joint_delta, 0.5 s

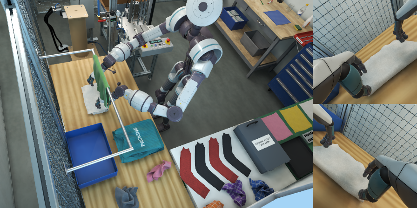R joints 37 29 -40 93 20 -63 32, 742 -137 62, 9 1 -100, 99 14 9, 46, tips 22 25 153, 30 91 154, 6 91 155. L joints 55 36 -69 93 24 -59 54, 737 101 60, 8 -1 -100, -99 14 -8, 46, tips 22 -25 153, 30 -91 155, 6 -91 154. Torso joints 569. Base. Camera 995 1077 1669, -35 -44 -82, -91 37 19

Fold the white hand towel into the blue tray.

R497500498498505496499500t500500500i500501500m500501499 L495499499498502499501501t500501500i500500499
